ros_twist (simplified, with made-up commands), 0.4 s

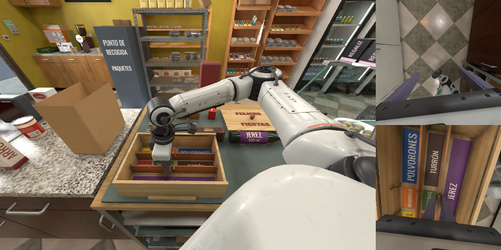R 394 -173 45, 2 2 -100, -76 65 0, 16. L 217 466 93, 0 0 -100, 87 -50 0, 128. Base. Head -40 38. Camera 136 -55 474, 60 -51 -62, -64 -77 0

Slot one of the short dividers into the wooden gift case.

right_twist: {linear: {x: 0.000, y: 0.000, z: 0.124}, angular: {x: 0.00, y: 0.00, z: 0.00}}
right_gripper: {position: 0.016}
left_twist: {linear: {x: 0.000, y: 0.000, z: 0.000}, angular: {x: 0.00, y: 0.00, z: 0.00}}
left_gripper: {position: 0.128}
cmd_vel: {linear: {x: 0.000, y: 0.000}, angular: {z: 0.000}}
head: {pan: 0.00, tilt: 0.00}
